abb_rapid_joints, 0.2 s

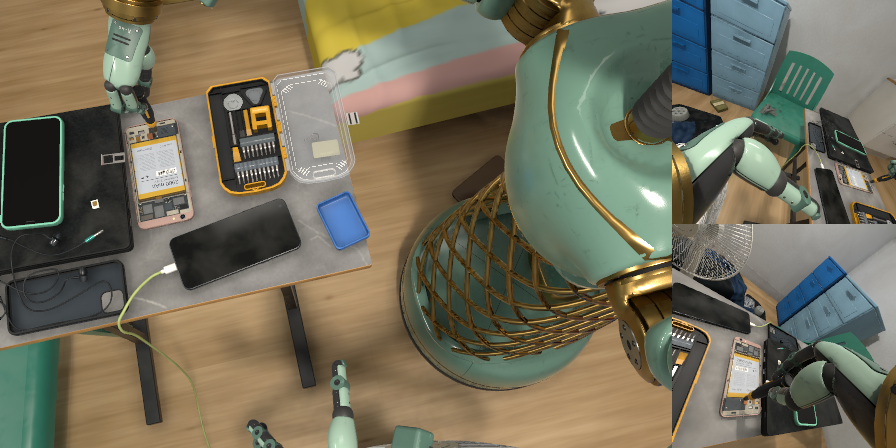R joints 103 32 65 29 -35 -69 -66, 544 -241 112, 8 0 -100, 58 81 5, 5, tips 12 30 104, 20 49 105, 6 47 105. L joints 170 22 -14 120 -109 30 150, 425 166 212, 19 -87 -45, -88 -35 32, 81, tips 13 10 103, 18 -89 104, 3 -89 105. Torso joints 419. Camera 398 200 853, -7 -29 -95, -97 22 0
T_ROB_R: MoveAbsJ [103.0,31.9,65.1,29.4,-34.8,-68.9,-66.5], vmax, fine, tool0;
T_ROB_R: g_MoveTo 5.0;
T_ROB_R: Set_thumb [12.4,30.4,104.0];
T_ROB_R: Set_index [20.0,48.6,104.6];
T_ROB_R: Set_middle [5.5,47.3,104.6];
T_ROB_L: MoveAbsJ [170.1,21.7,-14.2,119.6,-109.3,30.2,150.0], vmax, fine, tool0;
T_ROB_L: g_MoveTo 80.6;
T_ROB_L: Set_thumb [12.7,10.3,103.3];
T_ROB_L: Set_index [17.8,-89.0,104.3];
T_ROB_L: Set_middle [3.4,-89.5,105.3];
Set_torso [418.8];

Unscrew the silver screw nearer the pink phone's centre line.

T_ROB_R: MoveAbsJ [99.8,24.4,63.6,12.5,-29.6,-78.4,-74.9], vmax, fine, tool0;
T_ROB_R: g_MoveTo 0.0;
T_ROB_R: Set_thumb [13.2,40.2,100.7];
T_ROB_R: Set_index [18.9,43.6,102.8];
T_ROB_R: Set_middle [5.2,43.5,102.8];
T_ROB_L: MoveAbsJ [170.1,21.5,-14.3,119.5,-109.4,30.4,150.2], vmax, fine, tool0;
